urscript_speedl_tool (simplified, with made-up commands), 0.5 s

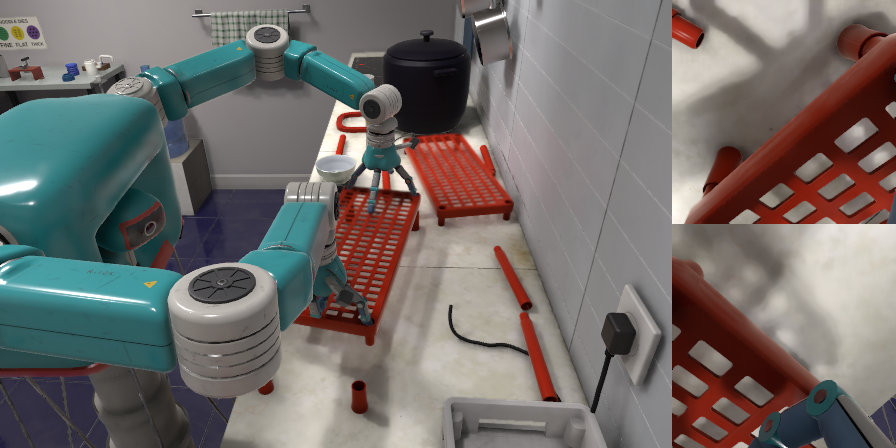R -53 561 617, 0 100 1, -95 0 30, 126, tips 0 -75 118, -17 0 79, 0 76 121, -101 0 104. L 74 554 1015, 0 100 0, 95 0 -30, 126, tips 0 75 121, 97 0 107, 0 -77 121, -98 0 106. Base. Camera 637, -3 53 85, 100 6 0

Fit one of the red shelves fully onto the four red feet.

right: speedl(in_tool([0.001, 0.000, -0.010, 0.00, 0.00, 0.00]), a=5)
right: rq_move(7)
right: set_thumb([0.000, 0.000, 0.000])
right: set_index([0.000, 0.000, 0.000])
right: set_middle([0.000, 0.000, 0.000])
right: set_ring([0.000, 0.000, 0.000])
left: speedl(in_tool([0.000, 0.000, -0.010, 0.00, 0.00, 0.00]), a=5)
left: rq_move(6)
left: set_thumb([0.000, 0.000, 0.000])
left: set_index([0.000, 0.000, 0.000])
left: set_middle([0.000, 0.000, 0.000])
left: set_ring([0.000, 0.000, 0.000])
set_base([0.000, 0.000, 0.000])
